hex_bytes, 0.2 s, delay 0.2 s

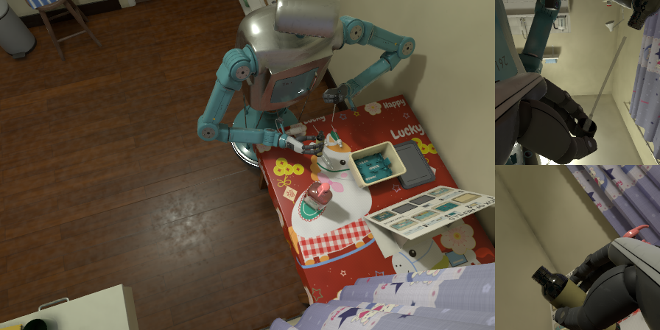R 339 1199 596, 98 -4 17, 14 -42 -90, 30, tips 16 23 125, 22 68 126, 4 68 125. L 380 1040 708, -10 -75 -66, 99 -13 0, 16, tips 16 -31 125, 22 -64 126, 4 -60 126. Base. Camera 2061, 3 93 38, 100 -3 0

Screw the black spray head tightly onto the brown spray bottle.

7F47BA8A87C78227FED92800800800800800800800800800800800800800800800FC4800800800800800800800800800800800800
